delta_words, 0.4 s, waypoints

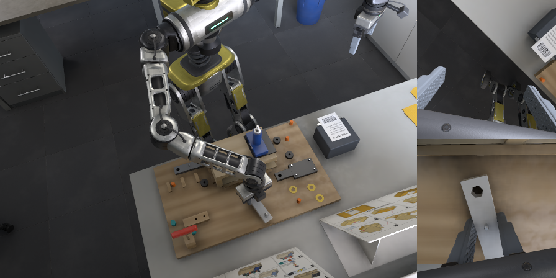R 48 1062 418, 0 100 -1, 86 0 51, 29. L 448 800 875, 0 100 -1, -66 0 -75, 110. Base. Camera 1109, -9 84 53, 99 10 0

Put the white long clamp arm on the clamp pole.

R left 1 up 80 away 12 cw 8 close 19 L right 0 B500500500
